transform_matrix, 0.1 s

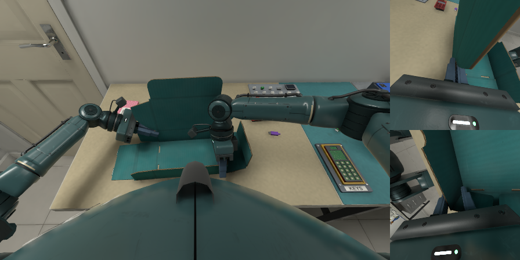R 328 -85 41, -45 -8 -89, 89 2 -46, 30. L 462 144 60, 1 -90 -44, -100 -2 1, 2. Base. Head 0 52. Camera 104 0 535, 62 0 -79, 0 -100 0
right matrix: -0.053 0.890 -0.453 0.328 0.997 0.021 -0.075 -0.085 -0.057 -0.456 -0.888 0.041; gripper: 0.030
left matrix: 0.016 -1.000 0.011 0.462 -0.444 -0.017 -0.896 0.144 0.896 0.010 -0.444 0.060; gripper: 0.002
base: 0.000 0.000 0.000
head: 0.001 0.908

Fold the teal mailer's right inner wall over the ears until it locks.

right matrix: -0.054 0.890 -0.452 0.329 0.997 0.022 -0.076 -0.091 -0.058 -0.455 -0.889 0.043
left matrix: 0.022 -1.000 -0.008 0.459 -0.474 -0.003 -0.881 0.144 0.880 0.024 -0.474 0.052; gripper: 0.001
head: 0.002 0.908
